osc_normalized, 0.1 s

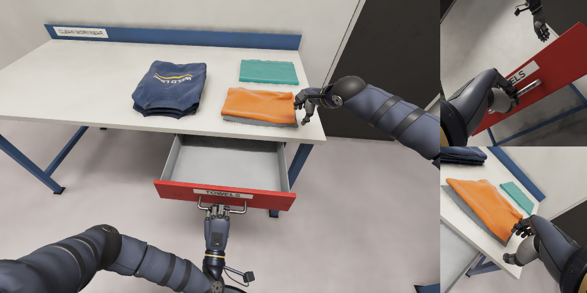R 707 -219 901, 14 3 -99, 97 18 15, 55, tips 15 12 125, 21 82 125, 4 82 126, -13 82 121, -27 85 110. L 425 21 702, 91 -1 -42, -42 1 -91, 0, tips 15 -35 124, 21 -49 125, 5 -50 123, -13 -50 122, -28 -51 110. Base. Head 6 49. Camera 129 7 1359, 66 7 -75, 10 -100 0

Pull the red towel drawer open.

[0.000, 0.000, 0.000, 0.000, 0.000, 0.000, -0.16, 0.000, 0.000, 0.000, 0.000, 0.000, 0.000, 0.000, 0.000, 0.000, 0.000, 0.000, 0.000, 0.000, 0.000, 0.000, -0.016, 0.000, 0.000, 0.000, 0.000, 0.000, 1.00, 0.000, 0.000, 0.000, 0.000, 0.000, 0.000, 0.000, 0.000, 0.000, 0.000, 0.000, 0.000, 0.000, 0.000, 0.000, 0.000, 0.000, 0.000, 0.000, 0.000]
